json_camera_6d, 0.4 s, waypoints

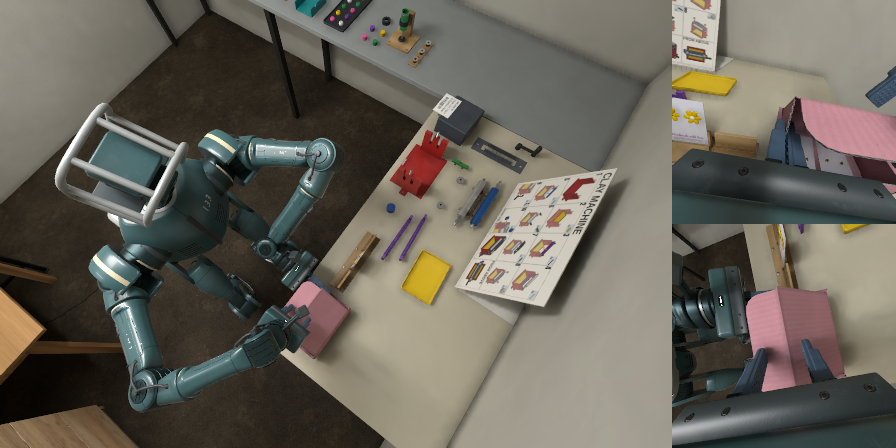R -100 241 930, 25 -8 97, 81 56 -17, 48. L -29 195 1013, 77 63 3, -61 76 -20, 1. Base. Camera 1949, -6 -33 -94
{"right": {"position": [-0.100, 0.241, 0.930], "rotation": [0.532, -0.822, -0.203, 0.808, 0.565, -0.166], "gripper": 0.048}, "left": {"position": [-0.029, 0.195, 1.013], "rotation": [0.150, -0.137, -0.979, -0.615, 0.763, -0.201], "gripper": 0.001}, "base": [0.000, 0.000, 0.000]}

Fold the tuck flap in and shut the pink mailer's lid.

{"right": {"position": [-0.097, 0.247, 0.947], "rotation": [0.520, -0.831, -0.195, 0.811, 0.553, -0.193], "gripper": 0.048}, "left": {"position": [-0.028, 0.195, 1.013], "rotation": [0.157, -0.134, -0.978, -0.613, 0.764, -0.203], "gripper": 0.000}, "base": [0.000, 0.000, 0.000]}
